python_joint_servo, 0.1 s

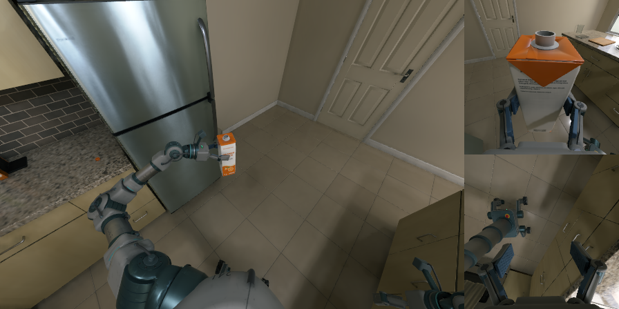R joints 66 115 -53 142 -73 90 -149, 208 -421 191, 0 0 -100, 0 -100 0, 96. L joints 44 69 -28 115 -74 43 -23, 520 226 299, 57 -76 -30, -80 -60 0, 66. Torso joints 420. Base. Head 20 47. Camera 66 21 809, 64 24 -73, 34 -94 0
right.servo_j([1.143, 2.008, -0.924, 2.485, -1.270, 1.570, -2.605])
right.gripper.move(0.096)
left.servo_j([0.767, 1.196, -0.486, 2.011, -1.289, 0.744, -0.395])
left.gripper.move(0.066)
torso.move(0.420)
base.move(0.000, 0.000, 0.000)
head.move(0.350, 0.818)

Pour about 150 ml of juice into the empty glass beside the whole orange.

right.servo_j([1.142, 2.012, -0.935, 2.475, -1.275, 1.565, -2.620])
left.servo_j([0.778, 1.188, -0.494, 2.013, -1.303, 0.745, -0.382])
left.gripper.move(0.060)
base.move(0.006, -0.003, -0.024)
